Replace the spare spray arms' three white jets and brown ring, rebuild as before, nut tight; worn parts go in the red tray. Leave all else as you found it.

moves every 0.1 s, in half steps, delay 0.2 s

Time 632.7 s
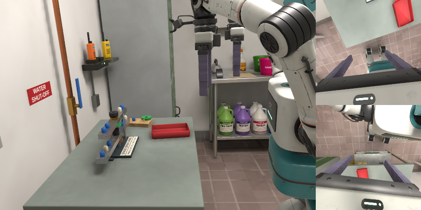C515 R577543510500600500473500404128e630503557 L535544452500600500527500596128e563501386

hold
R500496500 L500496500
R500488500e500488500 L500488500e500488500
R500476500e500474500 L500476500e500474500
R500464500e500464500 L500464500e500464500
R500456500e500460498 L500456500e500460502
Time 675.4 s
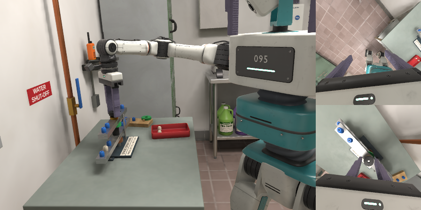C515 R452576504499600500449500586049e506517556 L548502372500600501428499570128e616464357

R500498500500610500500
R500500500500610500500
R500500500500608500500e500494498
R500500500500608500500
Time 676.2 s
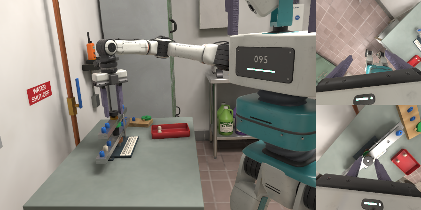C515 R452577504500600500589500546049e506516556 L548502372500600501428499570128e616465357

R500498498500608500500
R500500500500608500500
R500500500500610500500e502496502
R500500500500610500500
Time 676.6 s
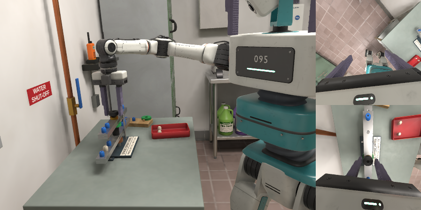C515 R452576504500600500594500465049e506515556 L548502372500600501428499570128e616464357

R500500500500610500500
R500502500500610500500
R500500500498608500500e500494500
R500500500498608500500
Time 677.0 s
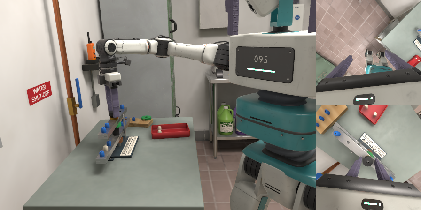C515 R452577504500600500537500407049e506515556 L548502372500600501428499570128e616465357

R500498500500610500500
R500500500500610500500
R500500500500610500500e502496502
R500500500500610500500
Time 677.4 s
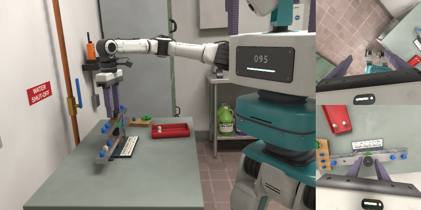C515 R452576504500600500456500410049e506515556 L548502372500600501428499570128e616464357

R500500500500608500500
R500500500500608500500e502496502
R500500500500610500500
R500500500500610500500
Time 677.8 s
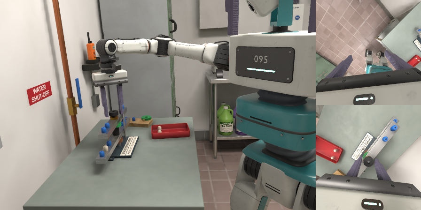C515 R452577504500600500404500472049e506514556 L548502372500600501428499570128e616465357

R500500500500602500500
R500500500500562500500e502494502
R500500500500522500500
R500500500
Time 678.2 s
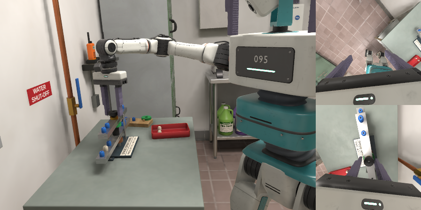C515 R452576504500600500412500547049e506514556 L548502372500600501428499570128e616465357

hold
R500500500500498500460
R500500500500500500460
R500500500500500500460
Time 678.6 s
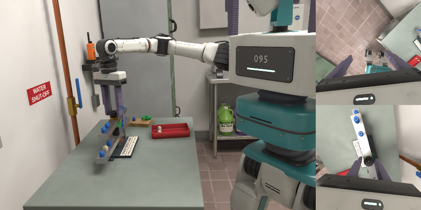C515 R452576504500600500414500550049e506513556 L548502372500600501428499570128e616464357

hold
R504500499500498500490
R504500499500500500490
R504500499500492500490
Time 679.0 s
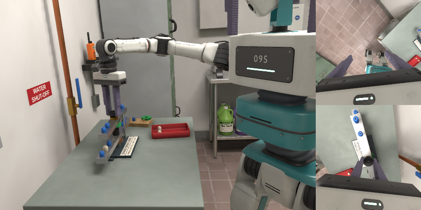C515 R451576504500600500413500550035e506513556 L548502372500600501428499570128e616464357

R504500499500454500500
R504500499500412500500
R504500499500392500500
R504500499500390500500e502496502
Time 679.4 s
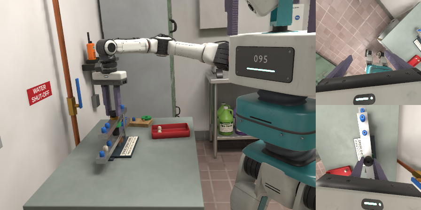C515 R451576504500600500404500528035e506514556 L548502372500600501428499570128e616464357

R502500500500390500500
R502500500500388500500
R502500500500388500500
R502500500500390500500
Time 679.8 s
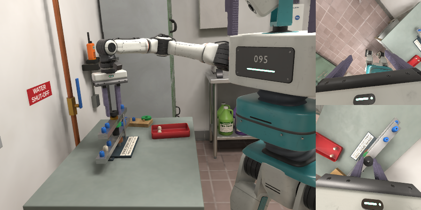C515 R452576504499600500414499448035e506514556 L548502372500600501428499570128e616465357

R502500500500390500500e500498500
R502500498500390500500
R502500498500390500500
R502500498500390500500
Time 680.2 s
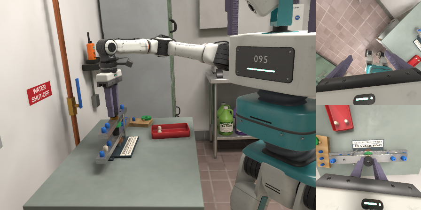C515 R452576504500600500482500402035e506515556 L548502372500600501428499570128e616464357

R502500498500390500500
R502500498500390500500e500494498
R502500498500390500500
R502500498500390500500
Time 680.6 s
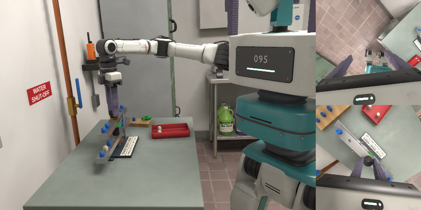C515 R452576504500600500561500420035e506516556 L548502372500600501428499570128e616464357

R503500497500392500500
R503500497500392500500
R503500497500390500500e497498497
R503500497500390500500
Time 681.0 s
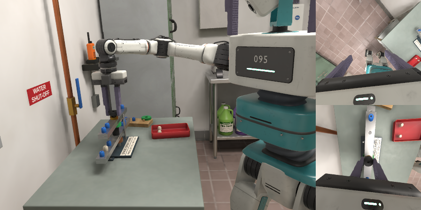C515 R452576504500600500600500491035e506516556 L548502372500600501428499570128e616465357

R503500497500390500500
R503500497500390500500
R503500497500390500500e500498500
R503500497500390500500
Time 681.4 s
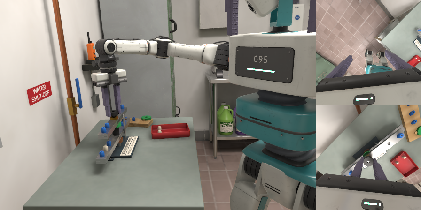C515 R451576504500600500574500568035e506516556 L548502372500600501428499570128e616465357

R503500497500390500500
R503500497500390500500
R503500497500390500500e502496502
R504498499500398500500
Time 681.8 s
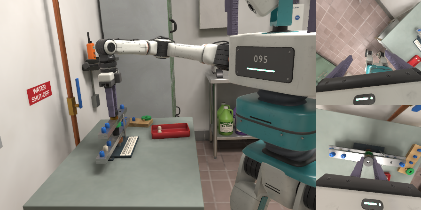C515 R451576504500600500499500600035e506516556 L548502372500600501428500570128e616464357

R504494499500436500500
R504488499500476500500
hold
hold
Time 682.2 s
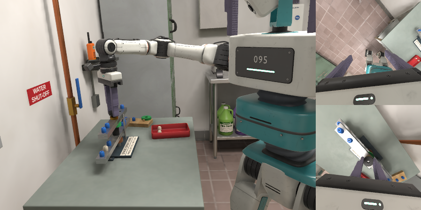C515 R451576504500600500443500582035e506516556 L548502372500600501428500570128e616465357

hold
R504494499
R504498499500502500515
R504500499
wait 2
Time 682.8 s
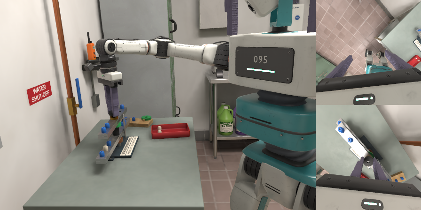C515 R451576504500600500442500582035e506516556 L548502372500600501428500570128e616465357

hold
hold
R498500500500508500500
R500500500500546500500
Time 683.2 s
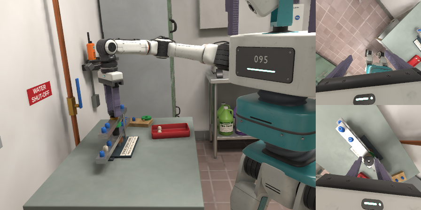C515 R452576504500600500443500582050e506516556 L548502372500600501428499570128e616465357

R500500500500588500500
R500500500500606500500
R500500500500610500500e502494502
R500500500500610500500
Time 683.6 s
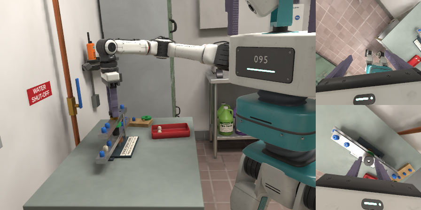C515 R452576504500600500474500597050e506517556 L548502372500600501428499570128e616465357

R500498498500608500500
R500500500500608500500
R500500500500610500500e502494502
R500500500500610500500
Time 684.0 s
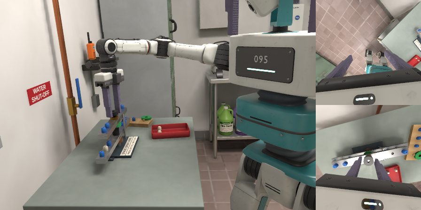C515 R452576504500600500554500584050e506516556 L548502372500600501428499570128e616465357

R500498500500610500500
R500500500502610500500
R500502500500610500500e497496497
R500500500500608500500
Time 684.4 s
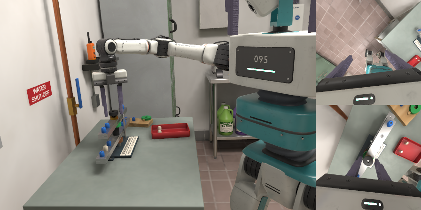C515 R452576504500600500599500516050e506516556 L548502372500600501428499570128e616465357

R502500500500608500500
R500500500500610500500
R500500500500610500500e502494502
R500500500500610500500
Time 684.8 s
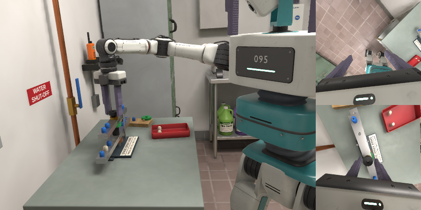C515 R452576504500600500579500438050e506515556 L548502372500600501428499570128e616465357

R500500500498608500500
R500500500500608500500
R500500500500610500500e500494498
R500500500500610500500
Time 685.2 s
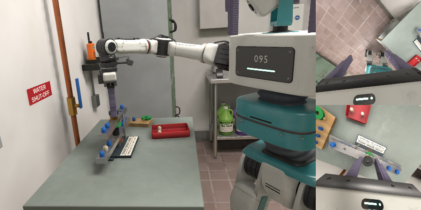C515 R452576504500600500507500400050e506515556 L548502372500600501428499570128e616464357

R500500500498610500500
R500500500498610500500
R500500500500608500500e500492498
R500500500500608500500
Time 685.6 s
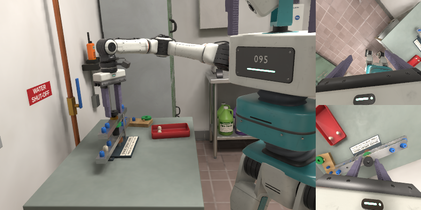C515 R452576504500600500430500428050e506515556 L548502372500600501428499570128e616465357

R500498500500610500500
R500500502500610500500
R500500500500602500500e500494498
R500500500500562500500
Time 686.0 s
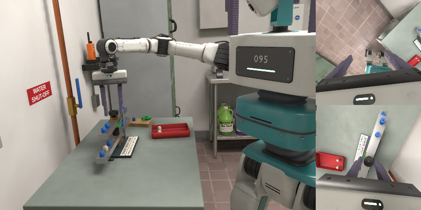C515 R452576504500600500400500503050e506514556 L548502372500600501428499570128e616464357

R500500500500522500500
R500500500
hold
R500500500500498500460
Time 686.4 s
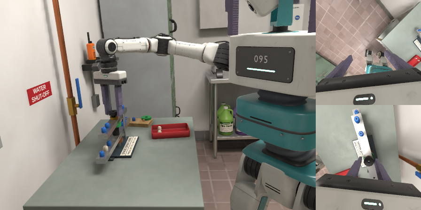C515 R452576504500600500414500550050e506513556 L548502372500600501428499570128e616464357

R500500500500498500460
R500500500500500500460
R500500500500500500460
R503500497500500500490
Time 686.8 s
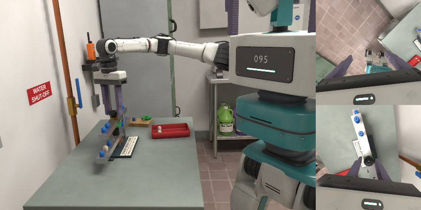C515 R452576504500600500413500550046e506513556 L548502372500600501428499570128e616464357

R503500497500500500490
R503500497500492500490
R503500497500452500500
R503500497500412500500
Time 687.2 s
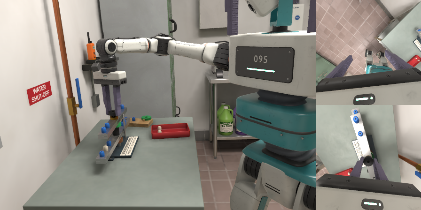C515 R452576504499600500413499550037e506513556 L548502372500600501428499570128e616464357

R503500497500394498500
R503500497500390498500e500500500
R503500497500388500500
R503500497500388498500
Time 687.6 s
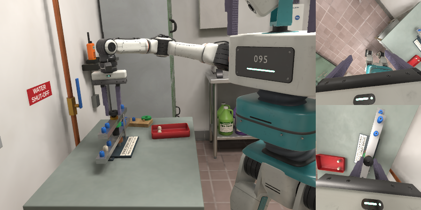C515 R452576504499600500401499488037e506514556 L548502372500600501428499570128e616464357

R503500497500388498500
R503500497500388500500e500500500
R503500497500388500500
R502500498500390500500
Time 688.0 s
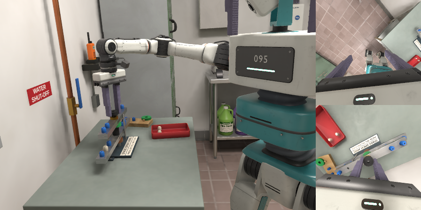C515 R452576504499600500443499418037e506515556 L548502372500600501428499570128e616464357

R502500498502390498500e497496495
R502500498502388498500
R502500498500388500500
R502500500498390500500
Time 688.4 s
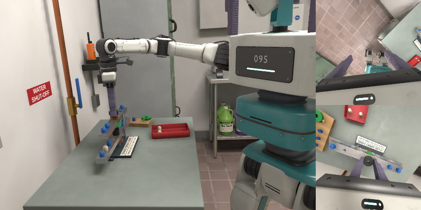C515 R452576504500600500522500403037e506515556 L548502372500600501428499570128e616464357

R502500500500390500500e500498500
R502500498500390500500
R502500498500390500500
R502500500500390500500
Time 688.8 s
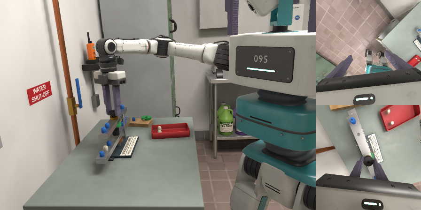C515 R452576504500600500588500452037e506515556 L548502372500600501428499570128e616464357

R502500500500390500500e497498497
R502500500500390500500
R502498498500390500500
R502498500500392500500
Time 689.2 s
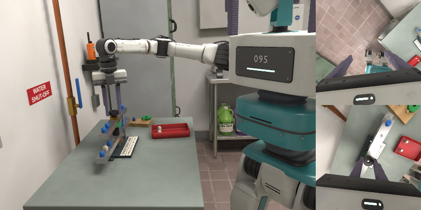C515 R452576504500600500594500533037e506515556 L548502372500600501428499570128e616464357

R502500500500392500500e500498500
R502500498500390500500
R502498498502390500500
R502500500500390498500
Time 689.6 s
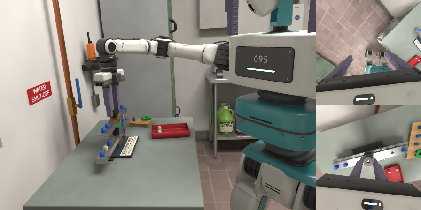C515 R452576504500600500540500592037e506516556 L548502372500600501428499570128e616465357

R502500498500390498500e500500500
R502498500500398500500
R502492498500436500500
R502490498
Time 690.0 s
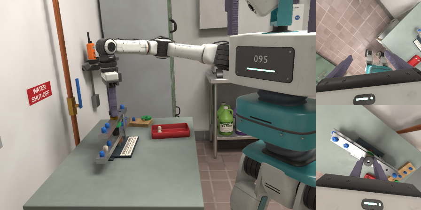C515 R452576504500600501459499591037e506516556 L548502372500600501428499570128e616464357

R502492498
hold
R502498500
hold
